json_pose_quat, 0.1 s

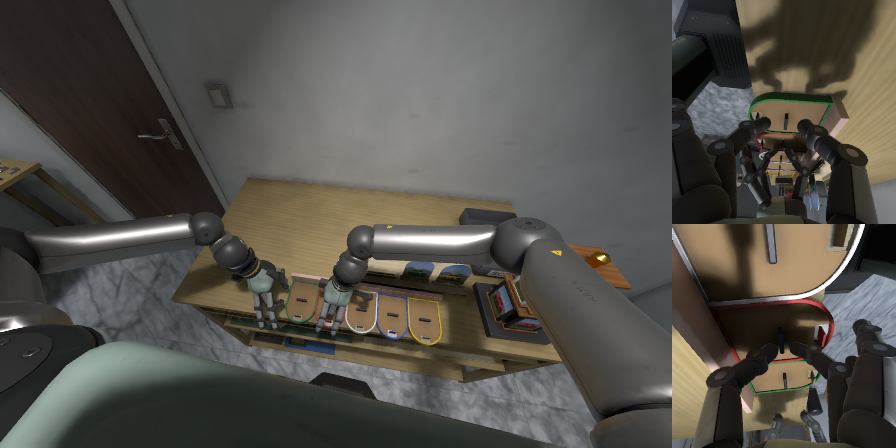R 382 85 41, -7 23 -97, -100 -5 6, 12, tips 0 -16 143, 23 82 143, 0 14 145, -23 82 143. L 373 235 72, 1 -37 -93, 100 3 0, 30, tips 0 25 145, 23 -102 129, 0 -23 147, -23 -102 129. Base. Head 11 50. Camera 130 17 744, 63 12 -77, 19 -98 0
{"right": {"position": [0.382, 0.085, 0.041], "rotation": [0.058, -0.718, 0.685, 0.104], "gripper": 0.012, "thumb": [0.000, -0.016, 0.143], "index": [0.023, 0.082, 0.143], "middle": [0.000, 0.014, 0.145], "ring": [-0.023, 0.082, 0.143]}, "left": {"position": [0.373, 0.235, 0.072], "rotation": [0.137, 0.683, 0.705, -0.133], "gripper": 0.030, "thumb": [0.000, 0.025, 0.145], "index": [0.023, -0.102, 0.129], "middle": [0.000, -0.023, 0.147], "ring": [-0.023, -0.102, 0.129]}, "base": [0.000, 0.000, 0.000], "head": [0.196, 0.872]}

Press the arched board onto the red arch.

{"right": {"position": [0.382, 0.104, 0.058], "gripper": 0.029, "thumb": [0.000, -0.026, 0.144], "index": [0.023, 0.097, 0.133], "middle": [0.000, 0.021, 0.146], "ring": [-0.023, 0.097, 0.134]}, "left": {"index": [0.023, -0.102, 0.130], "middle": [0.000, -0.024, 0.147]}}
